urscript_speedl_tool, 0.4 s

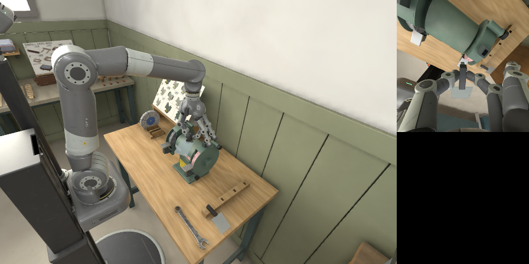R -2 547 737, 1 99 -10, 93 -5 -38, 10, tips 0 -18 175, 30 103 173, 0 15 178, -30 98 176. Base. Camera 882, 3 58 81, 100 -5 0

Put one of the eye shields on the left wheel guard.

speedl(in_tool([0.157, -0.168, -0.054, 0.06, 0.08, 0.68]), a=5)
rq_move(255)
set_thumb([0.000, 0.000, 0.000])
set_index([0.000, 0.000, 0.000])
set_middle([0.000, 0.000, 0.000])
set_ring([0.000, 0.000, 0.000])
set_base([0.000, 0.000, 0.000])
